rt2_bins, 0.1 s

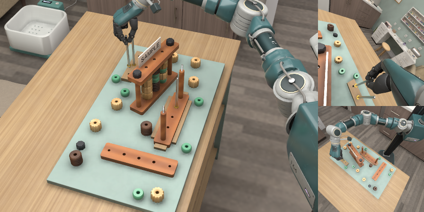R 433 -666 191, 0 -1 -100, 100 3 0, 0, tips 15 38 124, 24 52 125, 6 52 125, -10 41 62, -21 40 55. Base. Camera 553 494 1064, -14 -68 -72, -98 20 0

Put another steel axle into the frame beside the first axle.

0 127 129 143 128 128 128 255 128 128 128 128 128 128 128 128 128 128 128 128 128 128 128 128 128 128
